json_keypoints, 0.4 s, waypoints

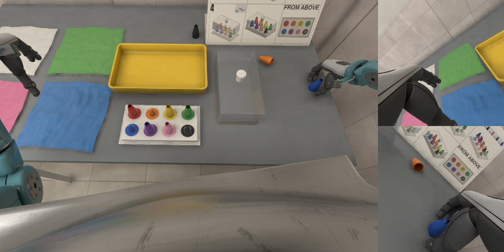R 442 -509 18, 0 1 -100, 99 -16 0, 49, tips 15 15 124, 21 79 126, 4 79 125. L 481 330 183, 0 0 -100, -98 -19 0, 96, tips 15 12 123, 21 -106 124, 4 -106 125. Base. Head -9 66. Camera 118 -9 546, 40 -6 -91, -15 -99 0
{"right": {"points": [441.6, -509.5, 137.9, 407.4, -503.3, 17.9, 475.8, -514.3, 17.8], "thumb": [14.7, 15.0, 124.2], "index": [21.4, 79.2, 125.5], "middle": [4.0, 79.4, 125.3]}, "left": {"points": [481.4, 330.1, 302.6, 424.4, 319.1, 182.7, 538.4, 340.7, 182.6], "thumb": [15.2, 12.0, 123.1], "index": [21.2, -105.7, 124.2], "middle": [4.1, -106.2, 125.3]}, "base": [0.0, 0.0, 0.000], "head": [-0.150, 1.149]}

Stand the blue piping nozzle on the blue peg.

{"right": {"points": [441.4, -510.0, 137.6, 412.1, -504.7, 17.6, 470.8, -514.1, 17.6], "thumb": [14.7, 20.0, 124.2], "index": [21.4, 74.2, 125.5], "middle": [4.0, 74.4, 125.3]}, "left": {"points": [481.3, 330.2, 302.5, 424.3, 319.2, 182.5, 538.3, 340.8, 182.4]}, "head": [-0.151, 1.149]}
